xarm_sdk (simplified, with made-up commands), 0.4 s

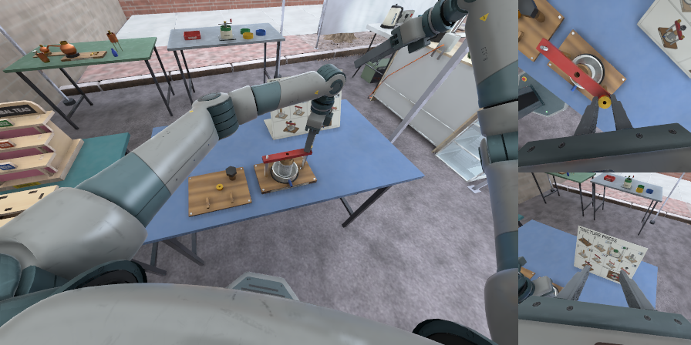R 841 -249 425, 55 45 -71, 63 -78 0, 71. L 669 -109 167, 0 0 -100, 96 -29 0, 28. Base. Camera 131 9 662, 60 10 -80, 16 -99 0
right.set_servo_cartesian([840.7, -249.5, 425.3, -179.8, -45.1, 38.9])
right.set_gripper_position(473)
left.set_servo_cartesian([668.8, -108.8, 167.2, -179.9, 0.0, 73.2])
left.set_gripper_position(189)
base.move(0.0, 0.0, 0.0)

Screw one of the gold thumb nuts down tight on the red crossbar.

right.set_servo_cartesian([840.8, -249.4, 425.2, -179.9, -45.0, 38.9])
left.set_servo_cartesian([669.1, -109.1, 160.7, -179.9, 0.0, 73.2])
left.set_gripper_position(149)
